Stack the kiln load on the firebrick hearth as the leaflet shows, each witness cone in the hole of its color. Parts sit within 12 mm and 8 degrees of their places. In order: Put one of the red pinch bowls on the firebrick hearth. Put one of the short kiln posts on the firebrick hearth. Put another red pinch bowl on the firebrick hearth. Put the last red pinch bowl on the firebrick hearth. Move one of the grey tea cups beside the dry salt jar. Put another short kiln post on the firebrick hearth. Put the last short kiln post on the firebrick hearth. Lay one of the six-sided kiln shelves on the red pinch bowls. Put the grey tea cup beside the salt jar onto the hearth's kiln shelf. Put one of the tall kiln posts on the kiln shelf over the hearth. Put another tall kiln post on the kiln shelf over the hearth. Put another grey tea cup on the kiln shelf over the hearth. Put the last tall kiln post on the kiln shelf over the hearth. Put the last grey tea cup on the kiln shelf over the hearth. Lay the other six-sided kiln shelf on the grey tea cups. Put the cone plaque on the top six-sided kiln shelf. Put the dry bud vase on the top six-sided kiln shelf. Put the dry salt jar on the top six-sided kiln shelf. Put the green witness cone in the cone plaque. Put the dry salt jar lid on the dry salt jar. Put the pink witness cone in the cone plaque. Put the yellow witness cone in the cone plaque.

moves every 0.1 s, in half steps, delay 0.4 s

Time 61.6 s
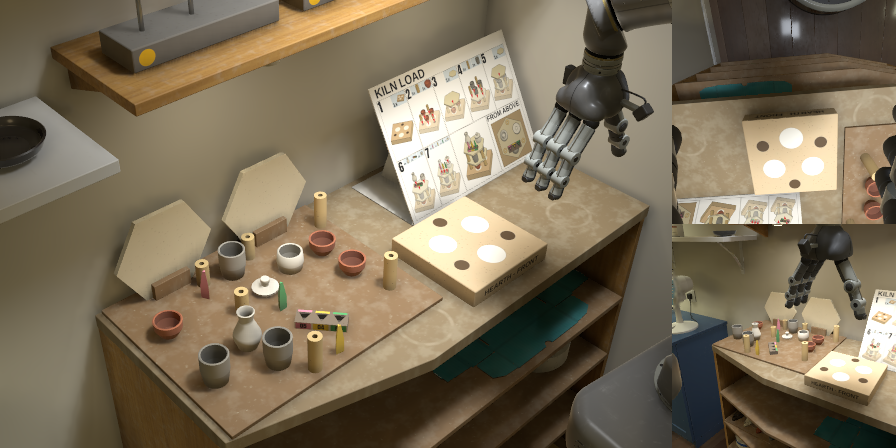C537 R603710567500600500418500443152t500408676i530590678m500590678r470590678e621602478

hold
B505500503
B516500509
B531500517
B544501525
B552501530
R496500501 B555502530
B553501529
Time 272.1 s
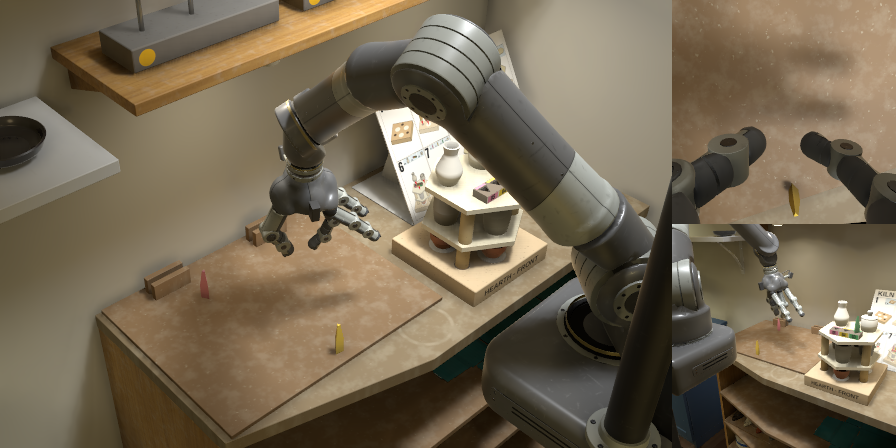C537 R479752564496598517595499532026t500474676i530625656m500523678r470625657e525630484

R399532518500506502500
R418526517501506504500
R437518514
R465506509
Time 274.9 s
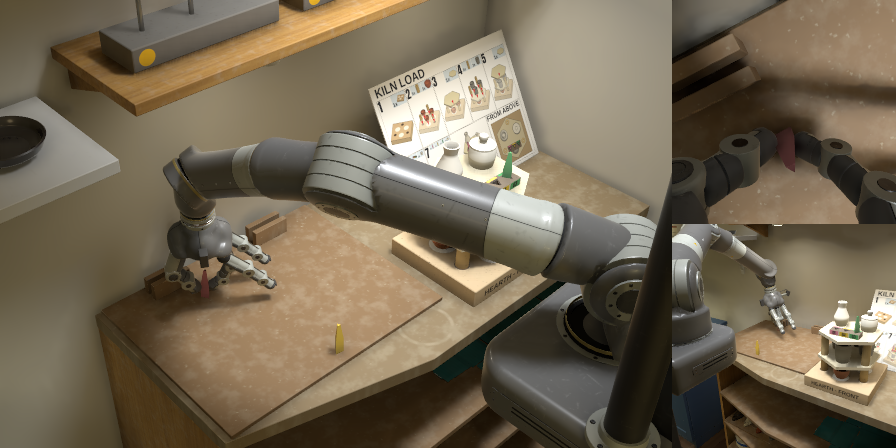C537 R439780570496598518597500523009t500483675i530619662m500515677r470618662e504668494

Ri500492505r500492505
Ri500492505r500492505
hold
R502496500
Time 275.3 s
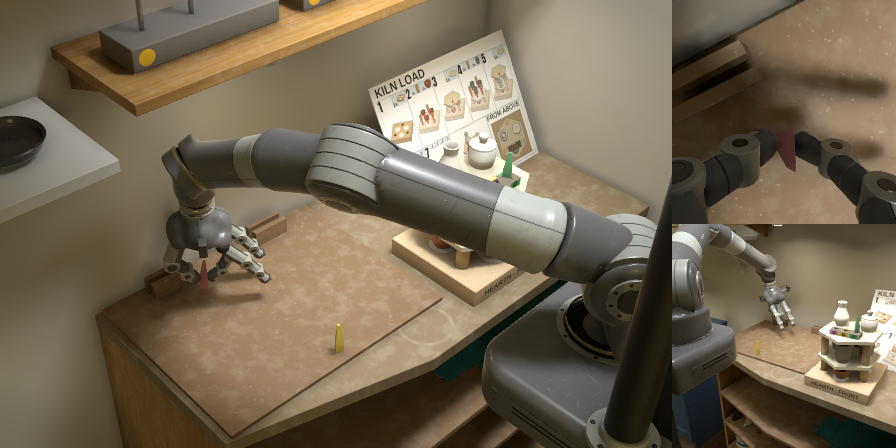C537 R439774570496598518597500523009t500483675i530607670m500515677r470607670e505664494

R502476500
R506452499
R530434496
R557428492e528428468
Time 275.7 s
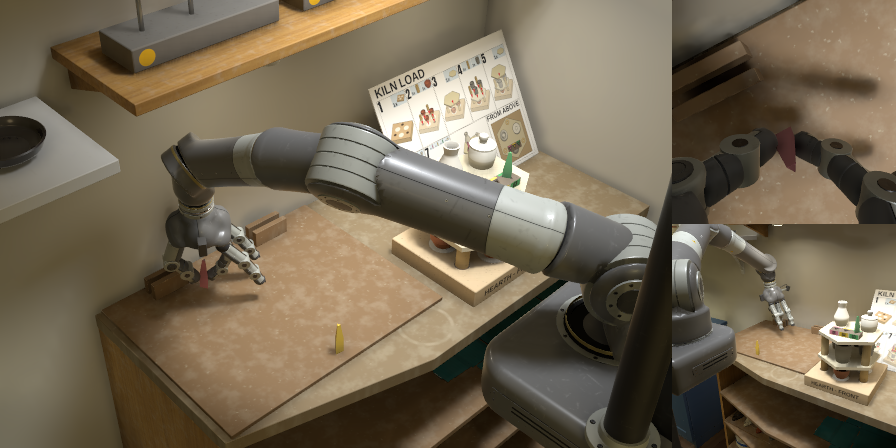C537 R439774570496598518597500523009t500483675i530600675m500515677r470600675e505664494

R584440491
R599458487500502498500
R605466488
R605466486
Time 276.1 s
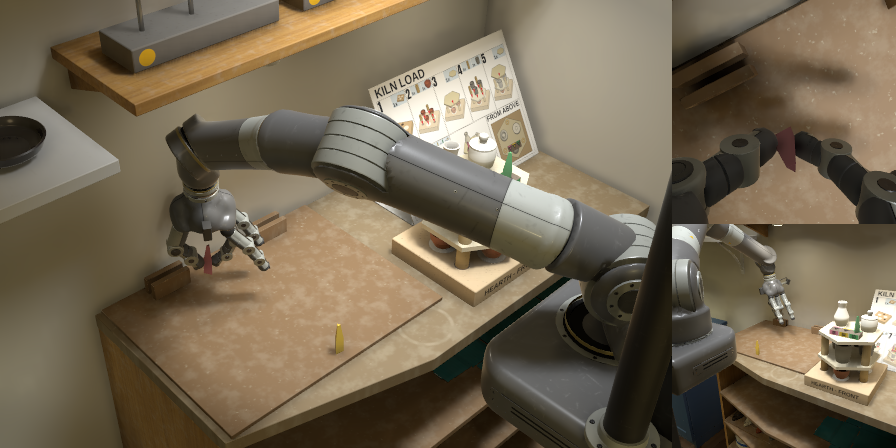C537 R443763570495598519597500523009t500483675i530599675m500515677r470599675e507657492

R605466486
R605468488499502496500
R606468490
R604466490
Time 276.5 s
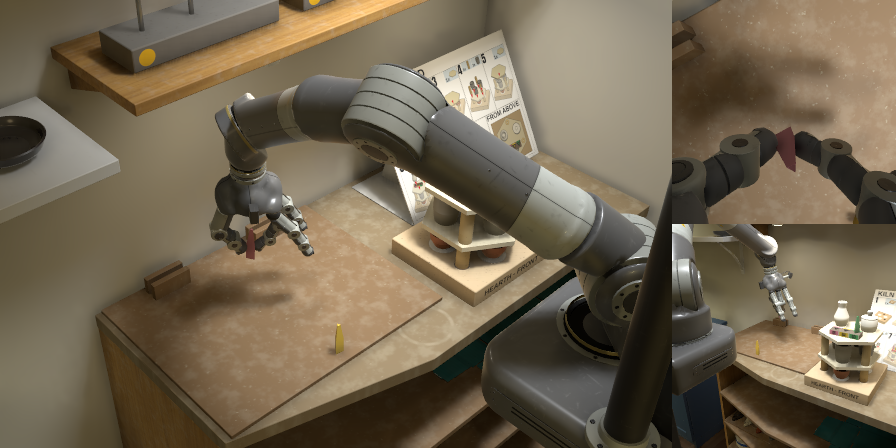C537 R465753567495598519597500522009t500483675i530599675m500515677r470599675e517639484

R606464496
R605462500499502496500
R603462504
R602460508
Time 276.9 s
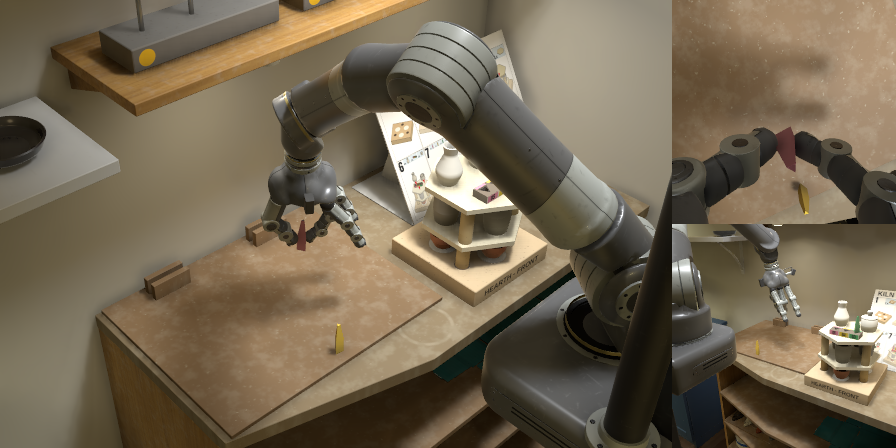C537 R488746565496598519598500522009t500483675i530599675m500515677r470599675e530625481

R603458514500502498500
R602458521
R598456527499502496500
R595454534
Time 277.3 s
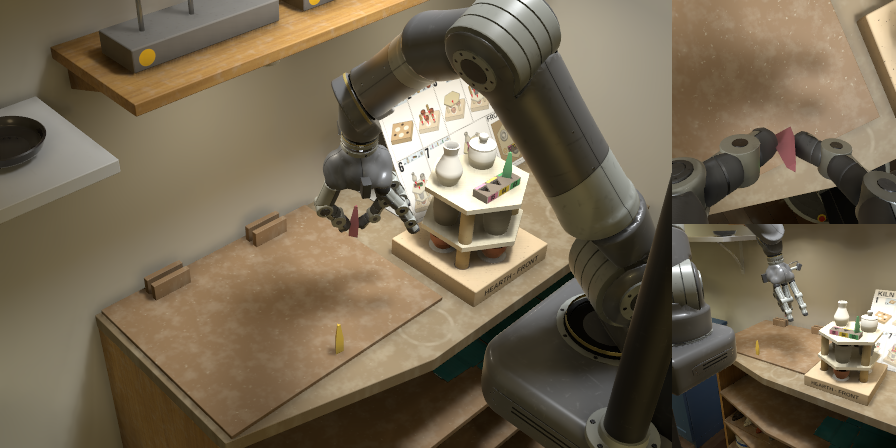C537 R514736565497598519598499521009t500483675i530599675m500515677r470599675e550610480

R590452542501502496500
R590452551
R586452555499504496500
R584452557
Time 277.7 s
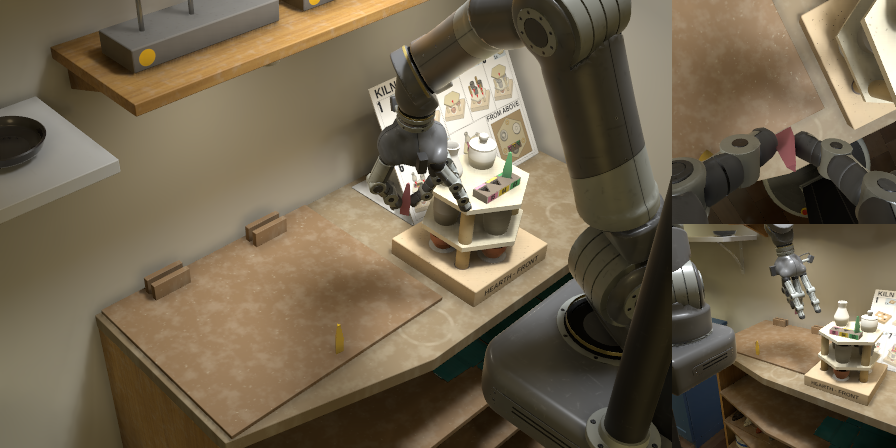C537 R533728569498598519598498520009t500483675i530599675m500515677r470599675e563604481

R582462558
R580480554502502498500e486504518
R558518541e440514522
R531558524e411526530
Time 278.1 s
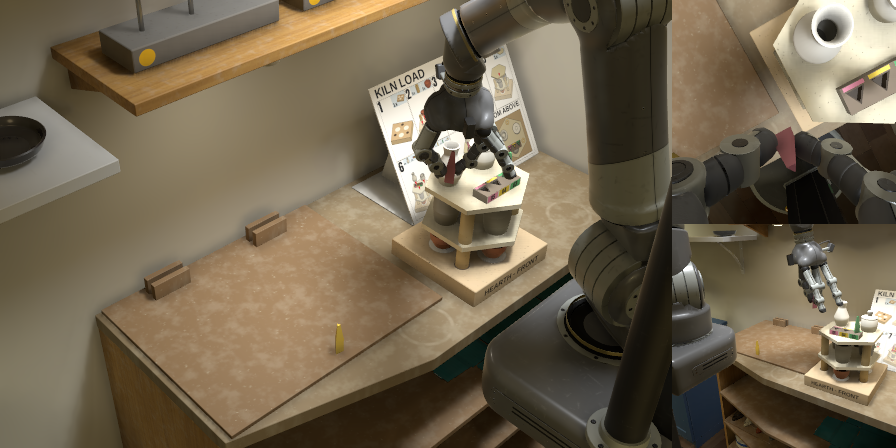C537 R552718580499598518598497518009t500483675i530599675m500515677r470599675e577601485

R516574514e418528535
R509568507e448522533
R506548501
R502524498
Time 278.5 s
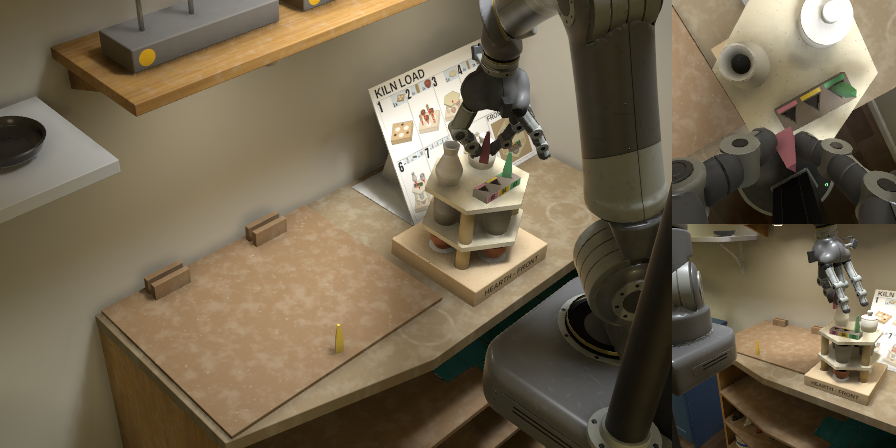C537 R567720590500598519598496518009t500483675i530599675m500515677r470599675e569603492

hold
hold
hold
R498508500498500498500
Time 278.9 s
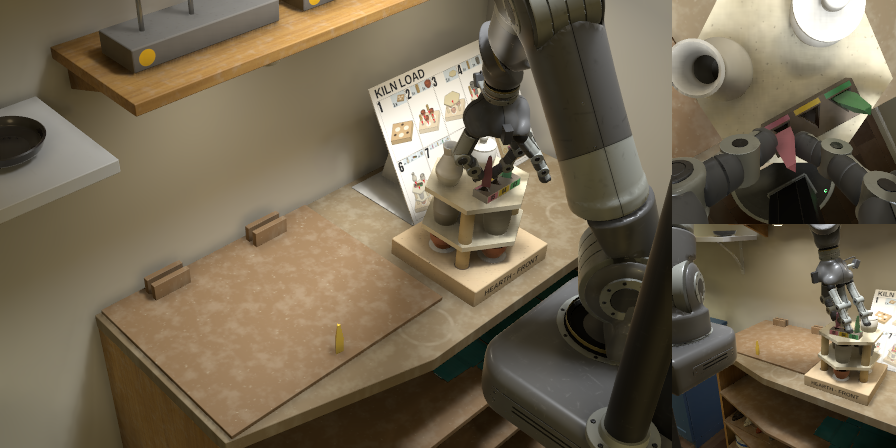C537 R569731591501598519598496518009t500483675i530599675m500515677r470599675e561606497

R496516501
R496518503500500498500
R500516500
R502510498
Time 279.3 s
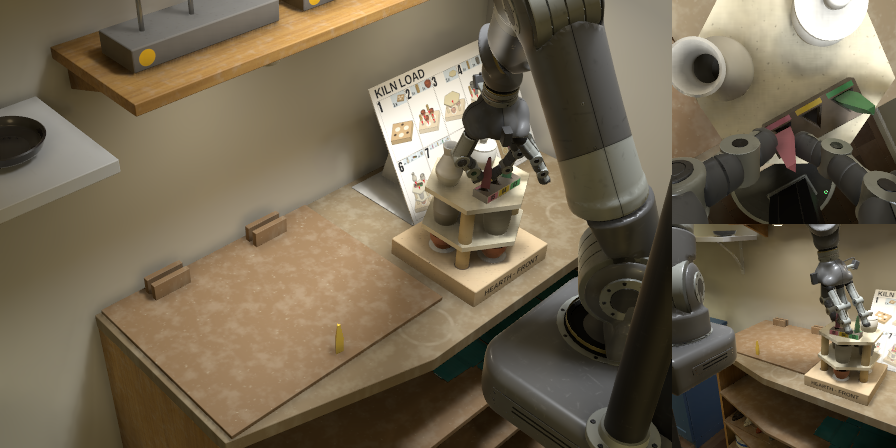C537 R568731591501598519598496518009t500483675i530599675m500515677r470599675e561606497

hold
hold
Rt500505498m500491496
R498498500t500502499m500497499
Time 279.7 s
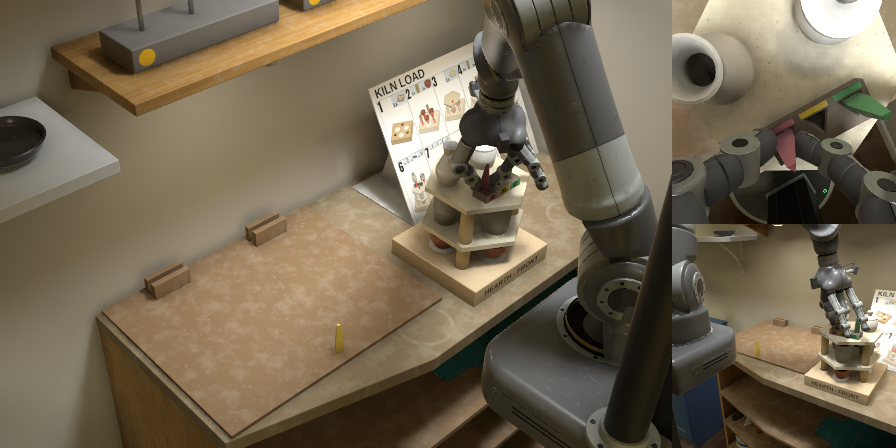C537 R568735591502598518598495518009t500483675i530599675m500515677r470599675e558608499

Rt500499500m500501500
Rt500498500m500502500
Rt500497500m500503500
Rt500496500m500504500
Rt500494500i500512493m500505500r500512492
Ri500515491r500518488
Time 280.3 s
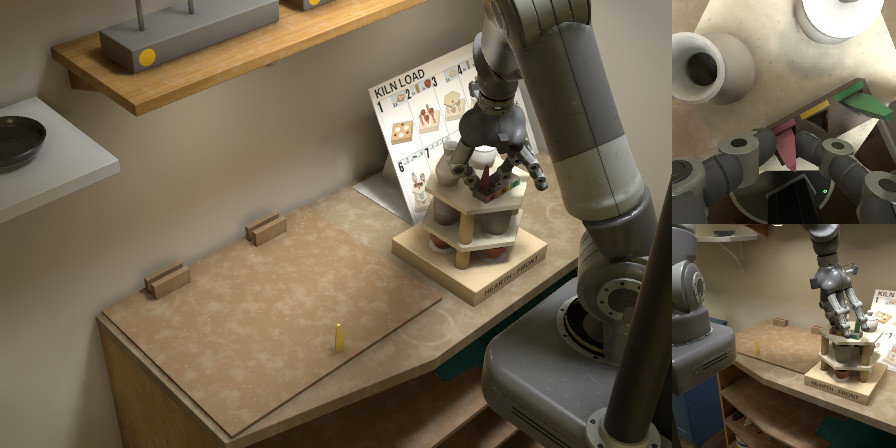C537 R568735591502598518598495518013t500481675i530599675m500517678r470599675e558608499

Ri500514491r500519487
R502496500t500498500i500509493r500514490
R502478500i500506495m500501500r500508493
R500454500i500505496r500505496
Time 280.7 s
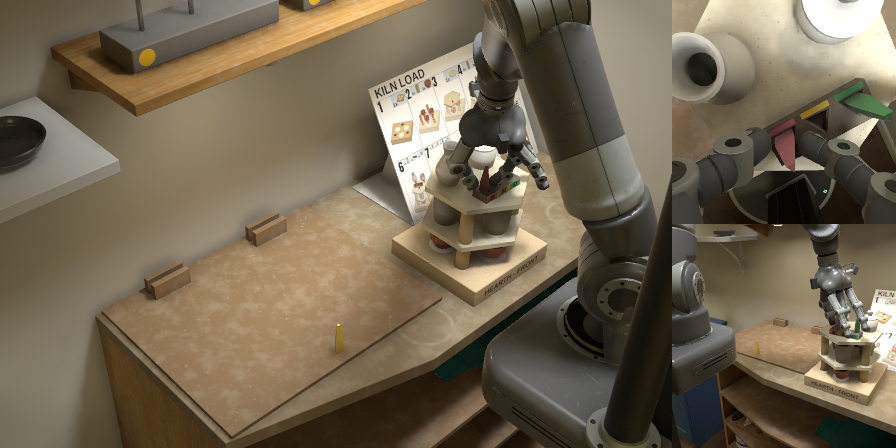C537 R568735591502598518598495518023t500476675i530609669m500522678r470609669e558608499

R500428500i500507495
R496414497i500505496r500505496
R480422485496500501500i500505496r500503497e557478460
R463442469496502501500i500505496e572478468
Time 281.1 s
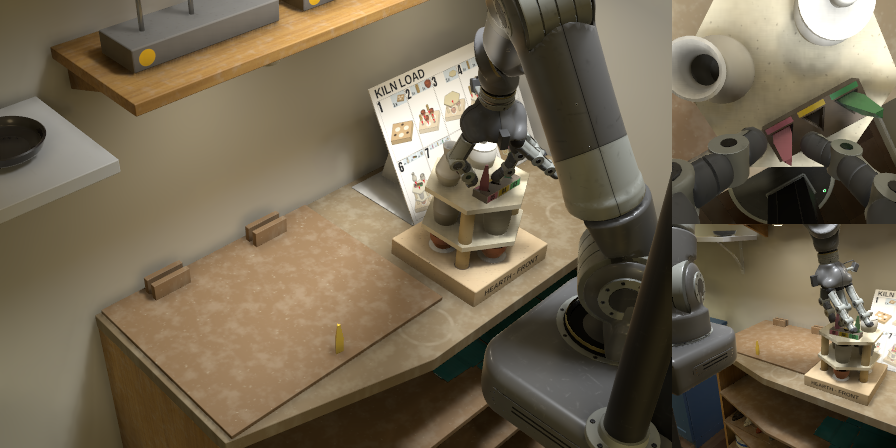C537 R568730591502598519598495518026t500474676i530616665m500523678r470621660e561607496

R448486457494504499500i500504496e554484481
R436528446i500503497e507496489
R432550445494502501500
R432556443494502501500
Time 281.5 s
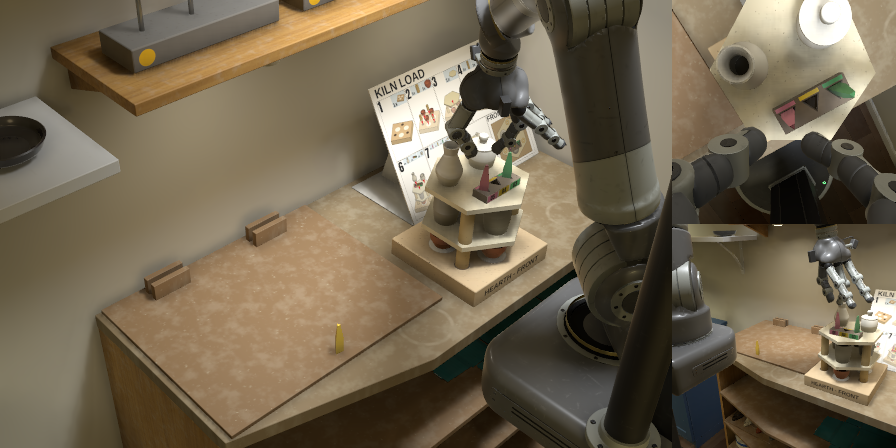C537 R564713588501598518598496517026t500474676i530622660m500524678r470624657e574602488

R436558444494504501500
R436558446494504503500
R434556446494502503500
R436556446494502503500
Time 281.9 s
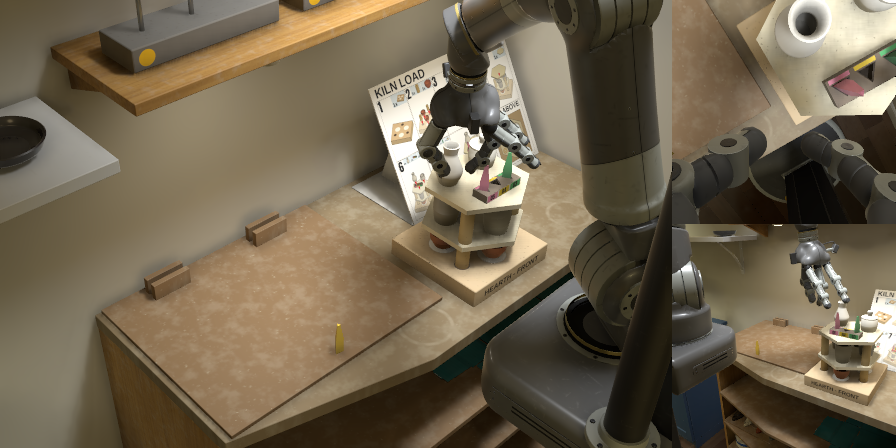C537 R551721577502599514599496515026t500474676i530624657m500524678r470625657e573601486

R436556444494502503500
R436556444494502503500
R436556446494504503500
R436556446
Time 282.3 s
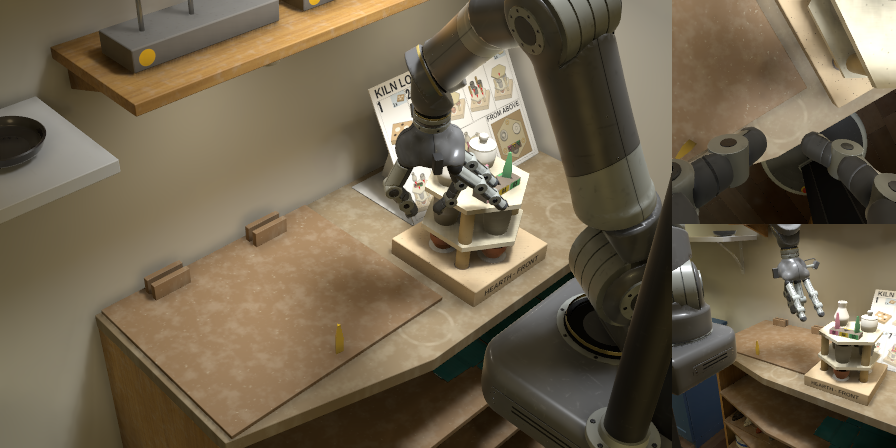C537 R536735564502600509599497513026t500474676i530625657m500524678r470625657e559606483

R436556446496502501500
R436556446494502503500
R437556448494502503500
R441552451494504503500
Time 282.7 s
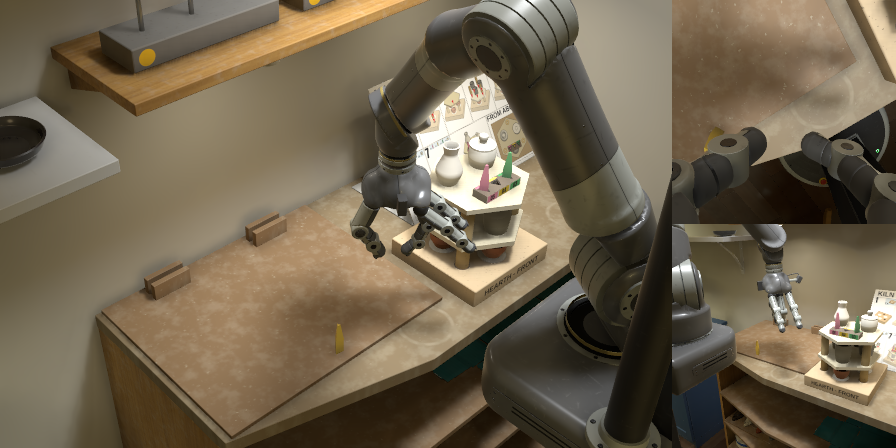C537 R521748551501600506599498510026t500474676i530625657m500524678r470625657e547612480

R450544458
R463532469496502503500
R479516483
hold
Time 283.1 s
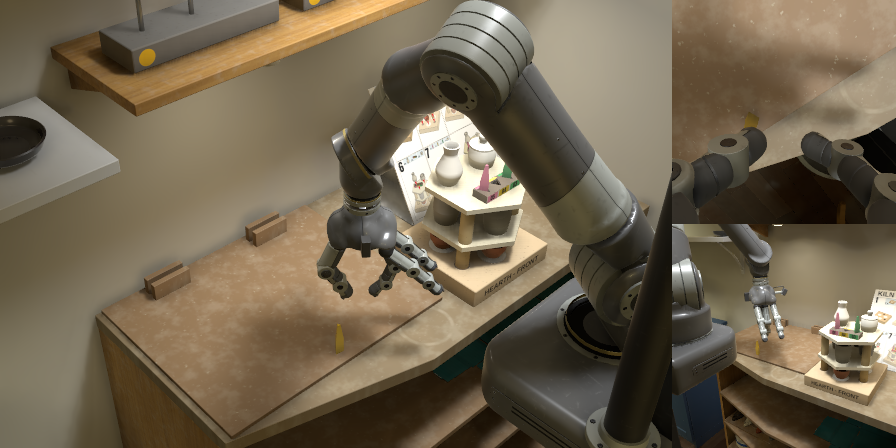C537 R509759541501600502600499508026t500474676i530625657m500524678r470625657e539617478

hold
hold
R500518502500498500500
R498538502
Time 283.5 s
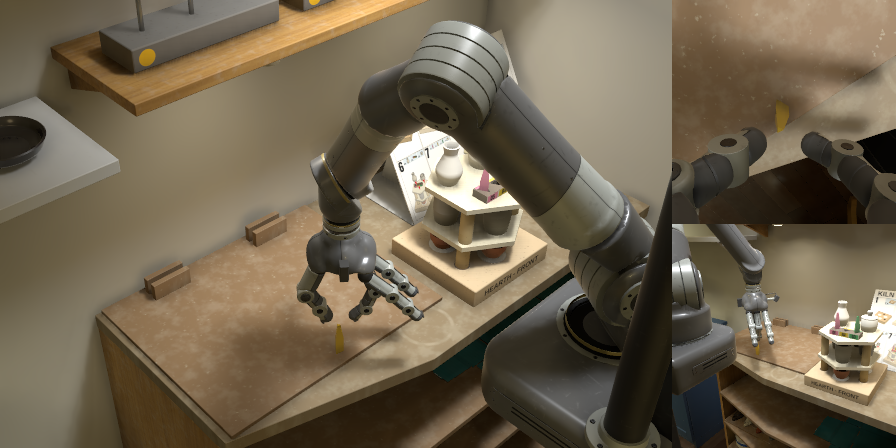C537 R502765535500600500600500507026t500474676i530625657m500524678r470625657e532622476

R498548502
R500548500
R502544500
R500536500t500503500m500497500
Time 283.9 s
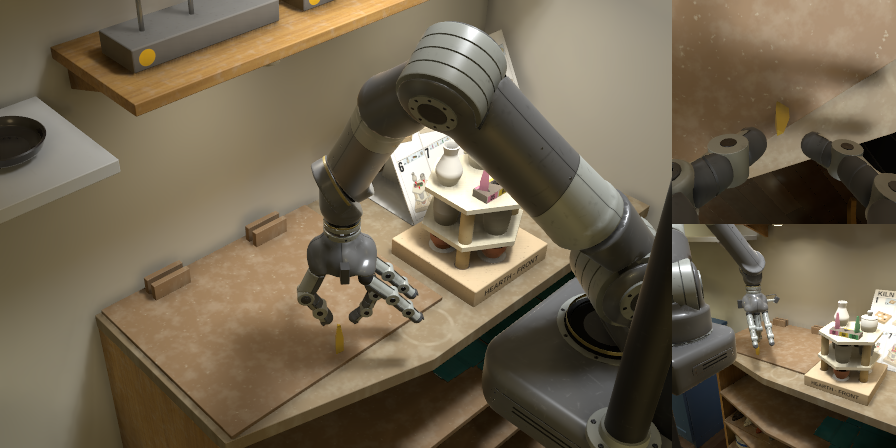C537 R503768535500600500600500508026t500474676i530625657m500524678r470625657e532623477

R498522500t500507500m500494500
R500508500t500502499i500498501m500496499r500498502
Rt500502500i500501500m500498500r500500501
Rt500504501m500496501
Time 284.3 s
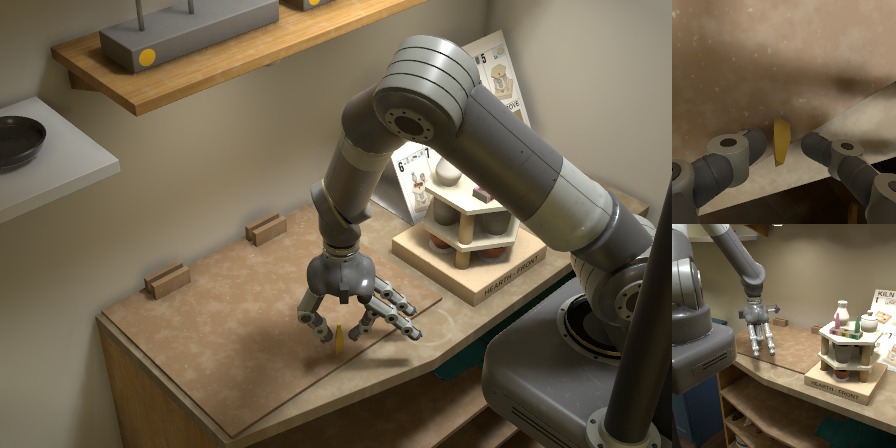C537 R502778535500600500600500508026t500474676i530625657m500524678r470625657e525629480

R500500500t500503501m500497501
Rt500504500m500496500
Ri500499501m500496499
R500498500t500505498i500495505m500491497r500498501
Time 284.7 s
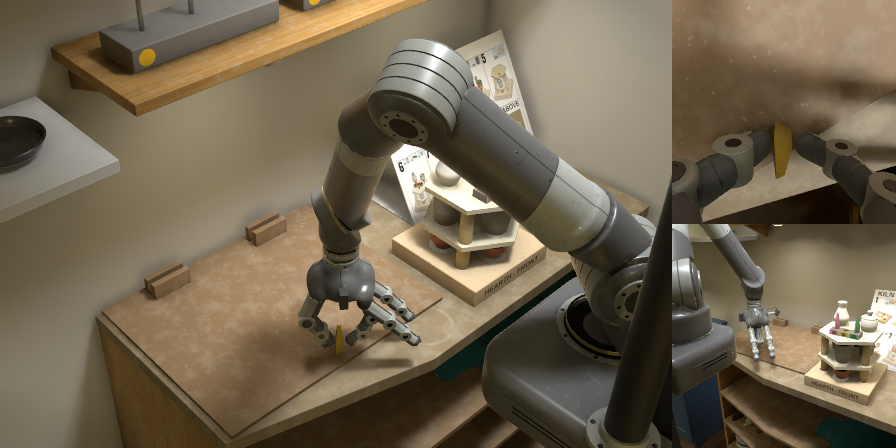C537 R502780535500600500600500508017t500478675i530624657m500519677r470625657e524630482

R500488500t500508497i500493506m500487495r500494505
R500478500i500493506r500491507
R502472500t500509497i500492506m500487495r500493505
R502474500i500492506r500495503
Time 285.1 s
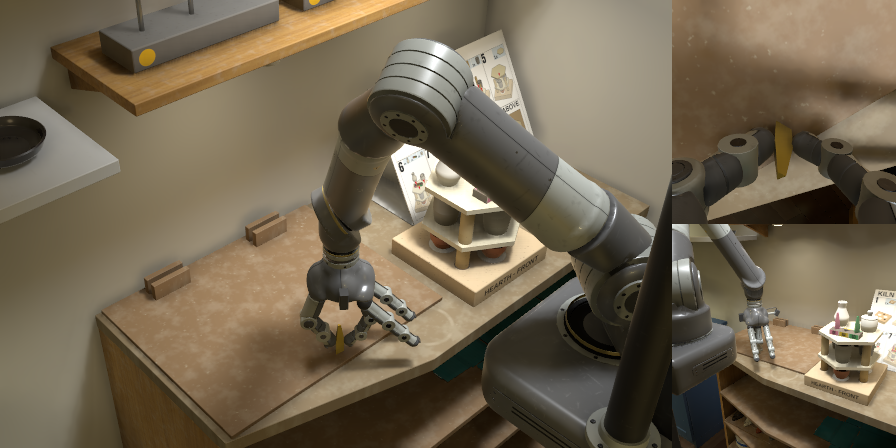C537 R502780535500600500600500508011t500481676i530624657m500516678r470622659e524630482

R500484500i500492506r500499501
Ri500492505r500501499
Ri500492505
Ri500492505
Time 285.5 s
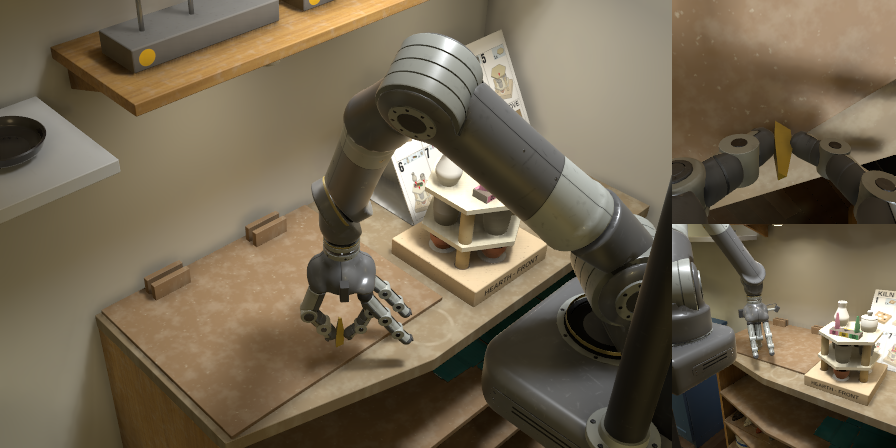C537 R502774535500600500600500508009t500482676i530614665m500515678r470607671e527627480

R500496500i500492504
R500478500
R500454502
R507430505500502500500i500496502r500505497
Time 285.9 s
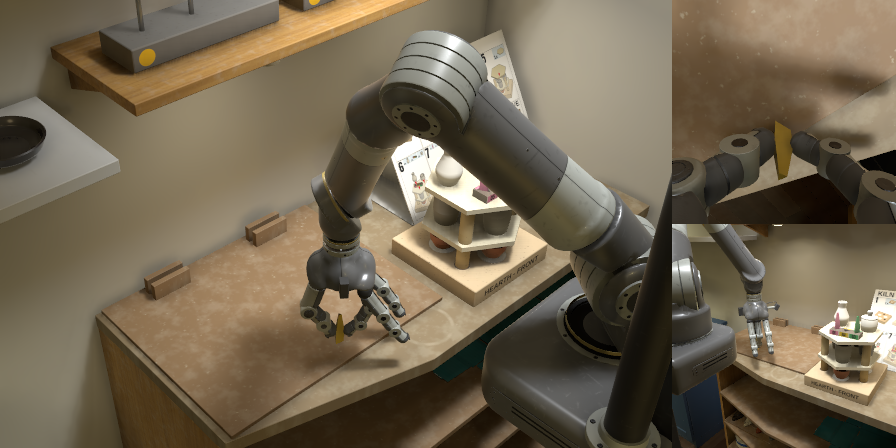C537 R502774535500600500600500508009t500482676i530605672m500515678r470603673e527627479

R518414512500504500500
R534414528498512498500
R550424542498518498500
R560438553500522498500
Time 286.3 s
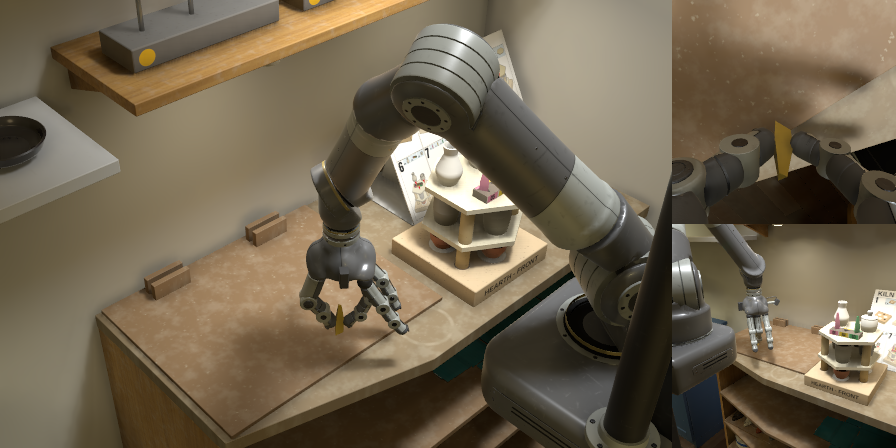C537 R503764536500600500600500507009t500482676i530598675m500515678r470603673e533622477

R568448557500524498500
R573454561500524498500
R573456563500526498500
R573456561500526498500
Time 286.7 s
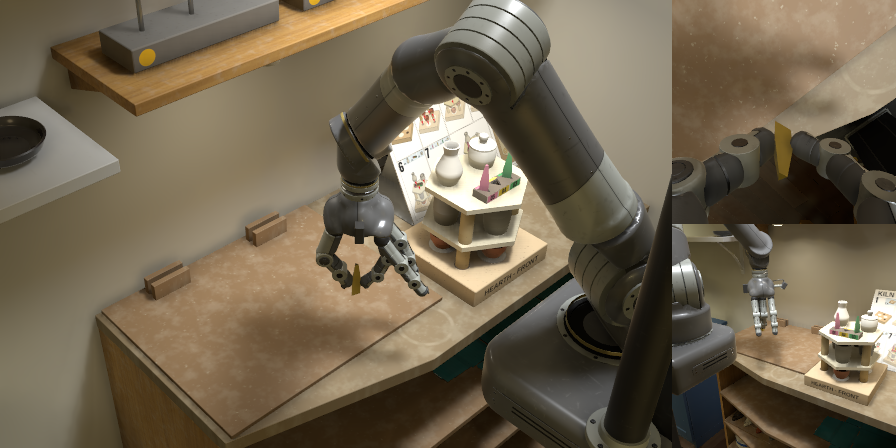C537 R513748544500600500600500495009t500482676i530596676m500515678r470607671e545613477

R572456559500526498500
R572456559500526498500
R571456561500524498500
R571456561500524498500
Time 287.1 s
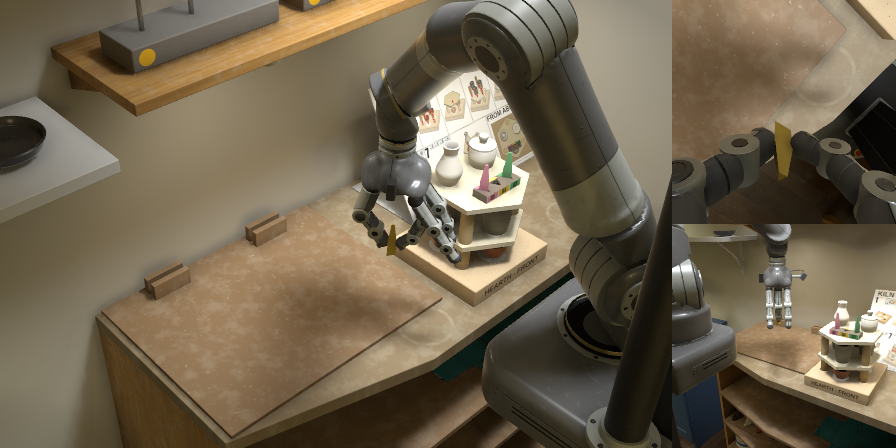C537 R528737557500600499597499476009t500482676i530596676m500515678r470608671e551609482

R571456561500526498500
R572456559500526500500
R572456559500526500500
R571456559500524498500
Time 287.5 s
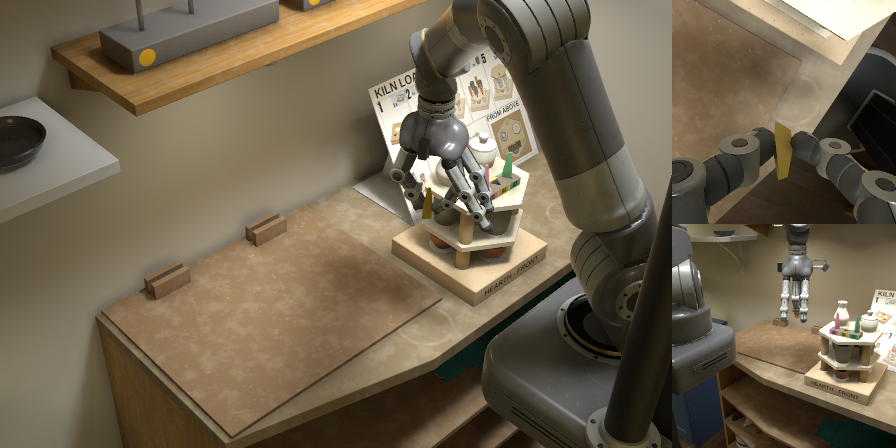C537 R544727571501600499591499458009t500482676i530595676m500515678r470608671e555608487

R571458561500524498500
R571474561500526498500
R568498557500524498500
R550542542500516500500
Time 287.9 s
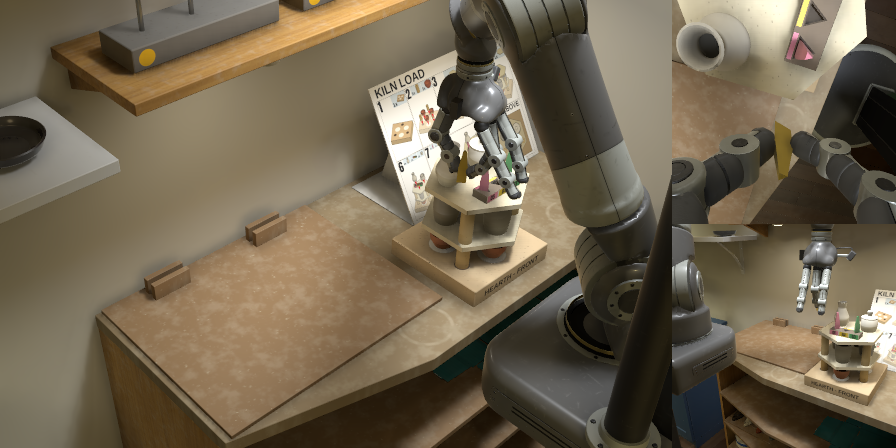C537 R560718584501600498581498441009t500482676i530595676m500515678r470608671e555608495

R527576523502510500500
R511576507
R500558500
R498530498
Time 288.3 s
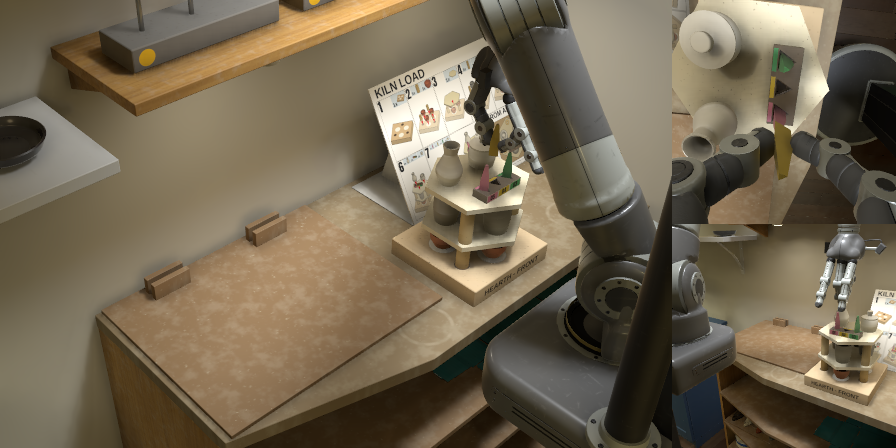C537 R573716595501600497570497429009t500482676i530595676m500515678r470608671e553612504

R500510498
R500500500500500500500
hold
hold
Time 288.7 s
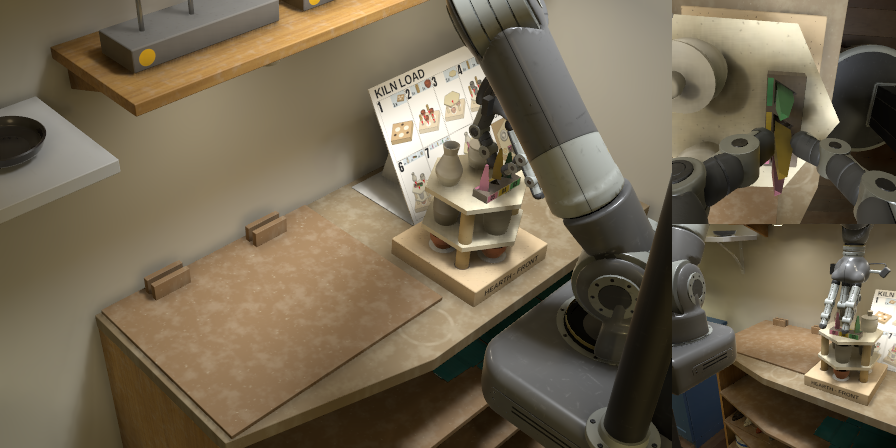C537 R575730597501600497568497427009t500482676i530595676m500515678r470608671e548617513

R498506498
R496510497500502498500
R498512498
R498514500
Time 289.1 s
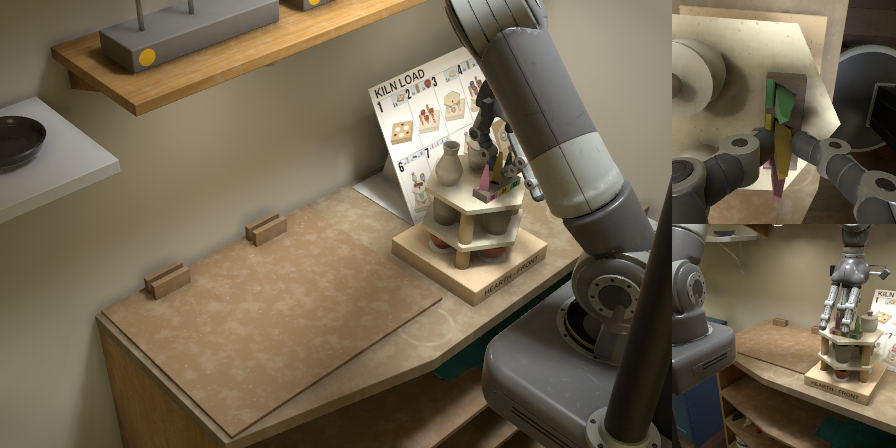C537 R575731597501600498568497427009t500482676i530595676m500515678r470608671e548618514

R500514500
R500512500
R500508500
hold
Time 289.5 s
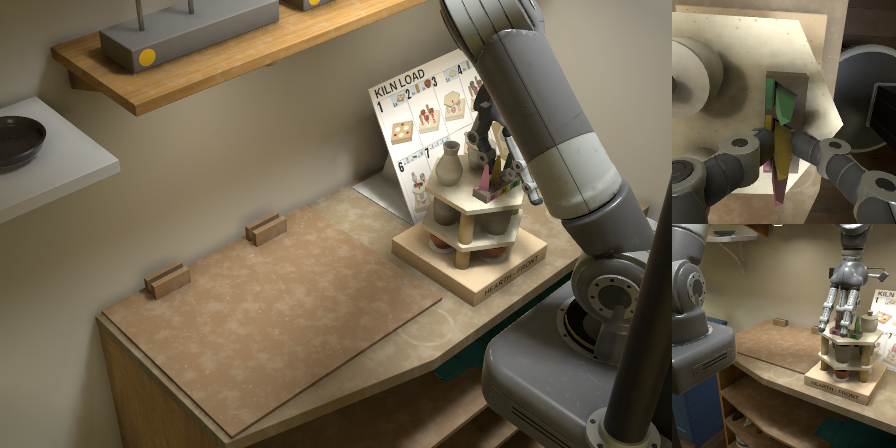C537 R575733596502600497567497426009t500482676i530595676m500515678r470608671e546619515

hold
R502500500t500504499m500493498
Rt500501500m500499500
Rt500498500m500501500
R500500500t500497500m500503500
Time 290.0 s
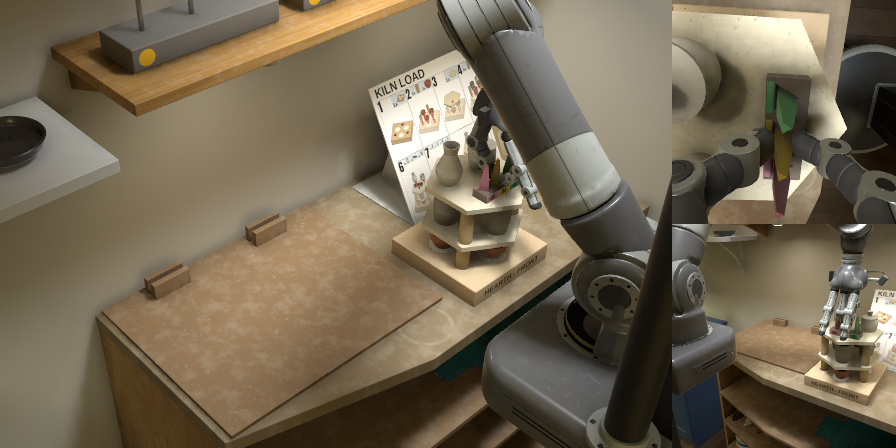C537 R575735597502600497567497426009t500482675i530595676m500515678r470608671e546620515

Rt500496500m500504500
Rt500493500i500508496m500507500r500505497
Rt500495500i500517491r500511492
Ri500520487
R500496500i500518487r500506495
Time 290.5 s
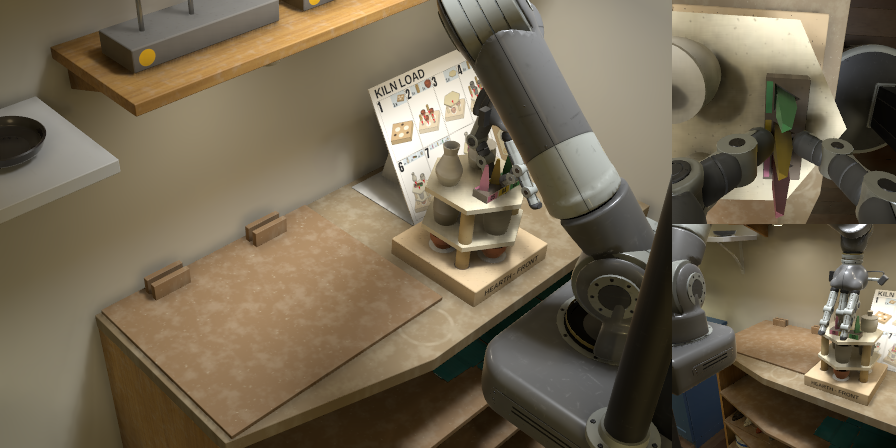C537 R575735596502600497567497426015t500479676i530595676m500518678r470608671e546620515

R500474500t500499500r500505495
R499450496t500496500i500510491m500504500r500507494
R489430479t500488500i500508494m500512500r500508494
R477424463t500480500i500507494m500519500
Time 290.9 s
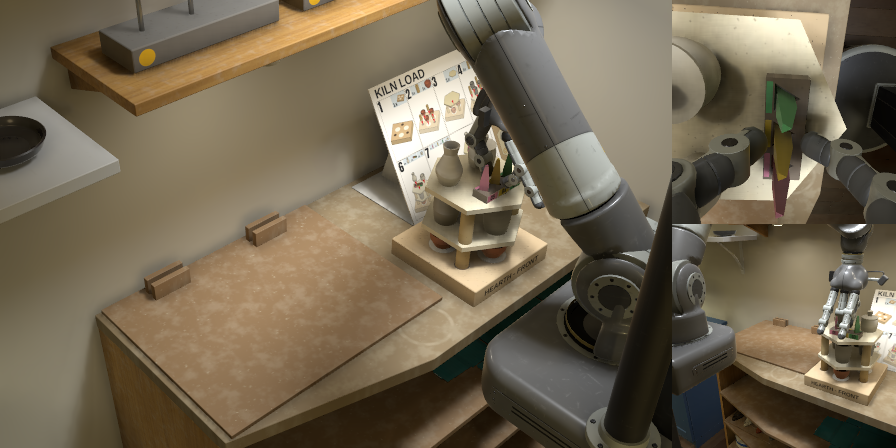C537 R575735596502600497567497426025t500475676i530614666m500524678r470617664e546620515

R467446446t500475500m500524500e534462425
R461472435t500472500i500503497m500526500e533466427
R461486433e525474430
R459494435e518482435
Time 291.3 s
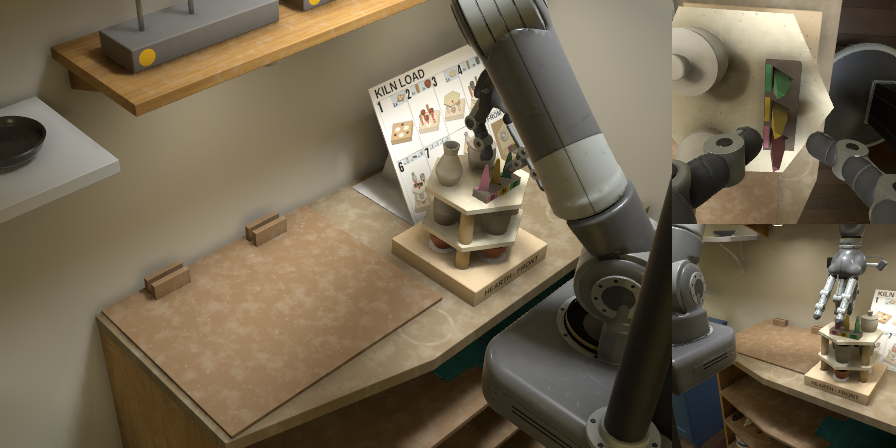C537 R573723594502600498567497426039t500468676i530621661m500531678r470624657e549615509

R459498435r500502498e514488440
R461498435e502496437
R461498435e473510431
R459496433e447528424
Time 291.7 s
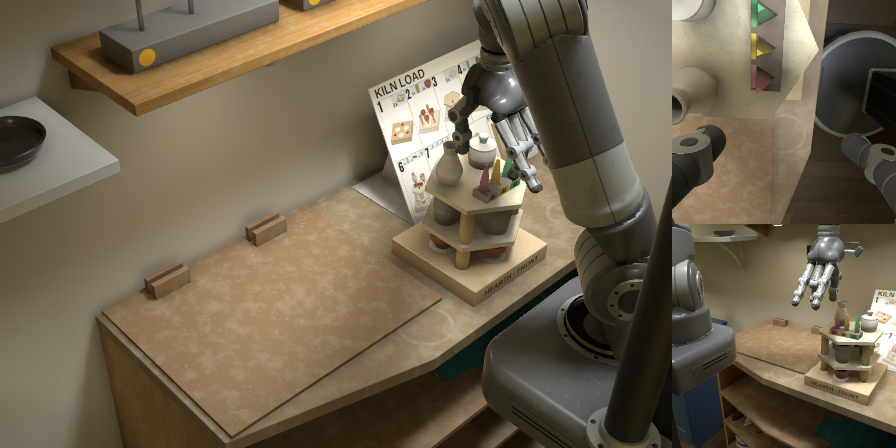C537 R565716580502600498567498426094t500440676i530624657m500558679r470623658e556608493

R454496426e436540414
R450496416
R453496420
R463498434
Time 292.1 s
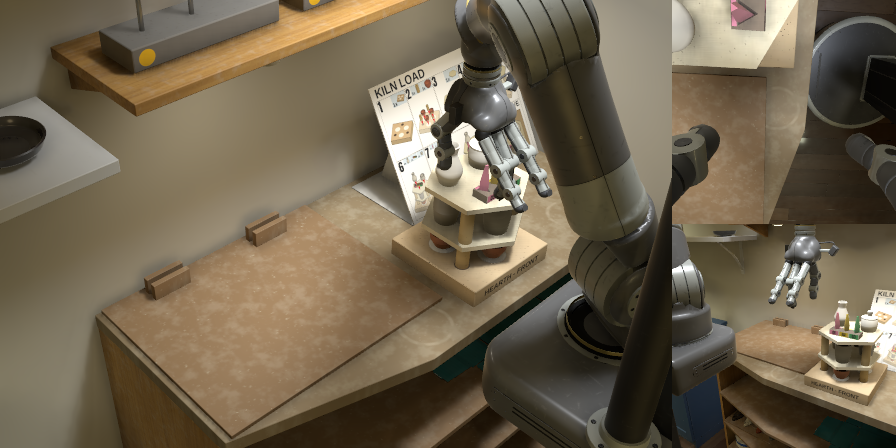C537 R557716566502600498567497426099t500437676i530625657m500560679r470623659e555608478

R474500459
hold
hold
R502500502
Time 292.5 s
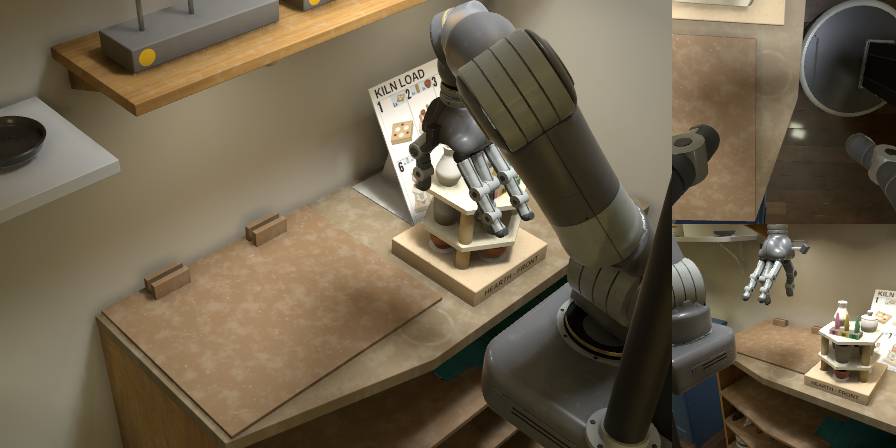C537 R546715548502600499567498426099t500437676i530625657m500560679r470623659e546616457

hold
hold
hold
hold
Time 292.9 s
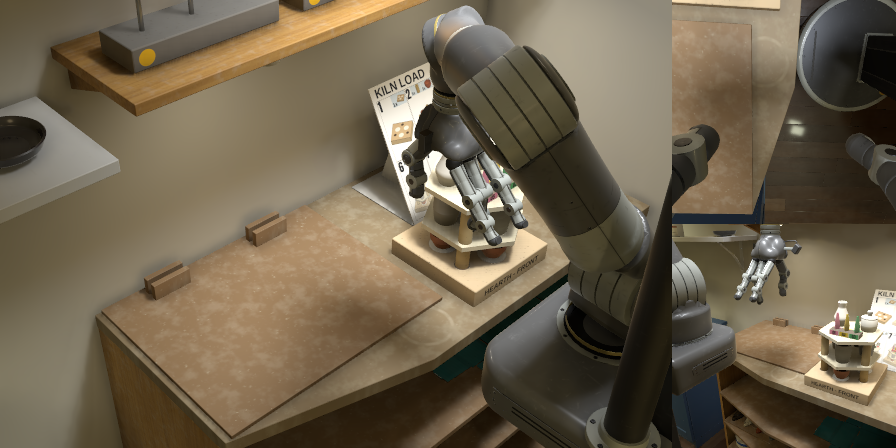C537 R544715545502600498567497426099t500437676i530625657m500560679r470623659e545618452

hold
hold
hold
hold
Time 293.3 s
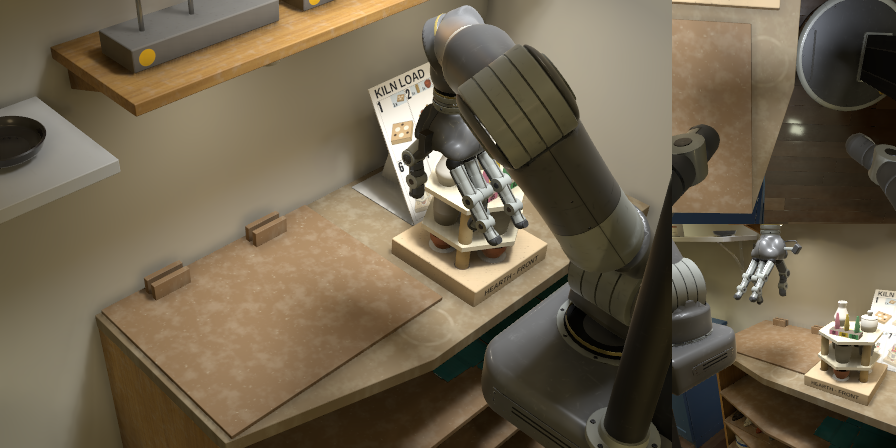C537 R544715545502600497567497426099t500437676i530625657m500560679r470623659e546618452

hold
hold
hold
hold
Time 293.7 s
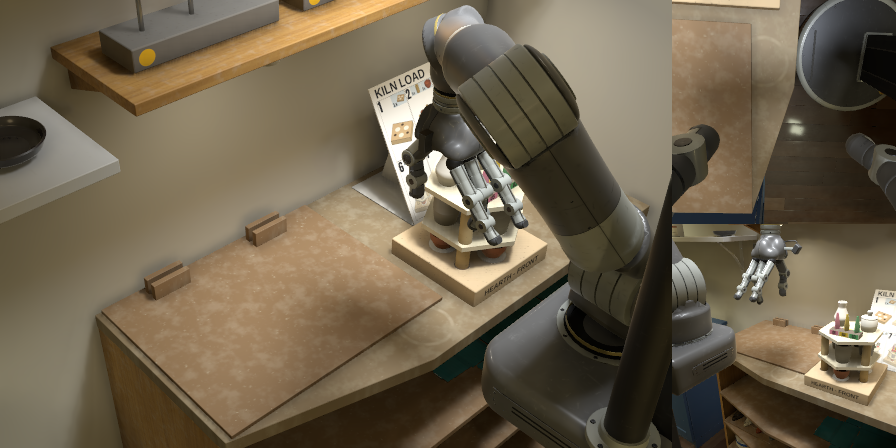C537 R544715545502600497567497426099t500437676i530625657m500560679r470623659e546617452

hold
hold
hold
hold
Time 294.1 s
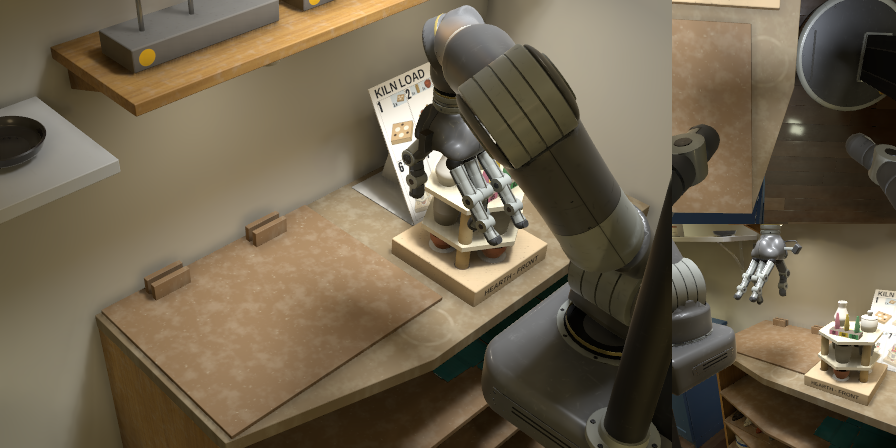C537 R544715545502600497567497426099t500437676i530625657m500560679r470623659e546617452

done
